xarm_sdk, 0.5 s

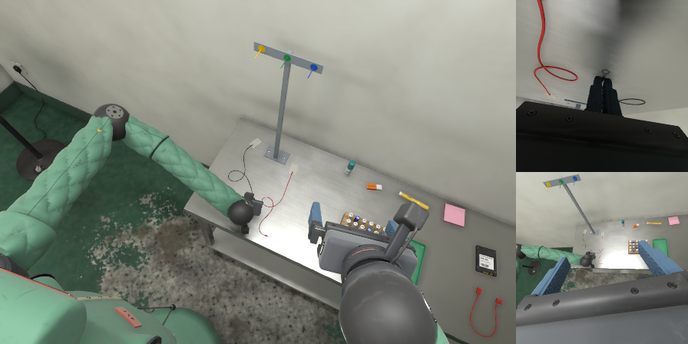R 440 -393 743, 72 20 -66, 22 -97 -7, 110. L 692 -95 16, 58 10 -81, -18 98 0, 4. Camera 203 -330 1235, 44 19 -88, 43 -90 2
right.set_servo_cartesian([439.9, -393.0, 743.4, -174.3, -48.5, 8.2])
right.set_gripper_position(850)
left.set_servo_cartesian([692.4, -95.3, 15.7, 180.0, 36.2, -169.8])
left.set_gripper_position(28)

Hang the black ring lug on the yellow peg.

right.set_servo_cartesian([440.4, -392.8, 743.3, -174.4, -48.5, 8.3])
left.set_servo_cartesian([695.7, -91.2, 71.8, 185.3, 36.5, -160.9])
left.set_gripper_position(0)
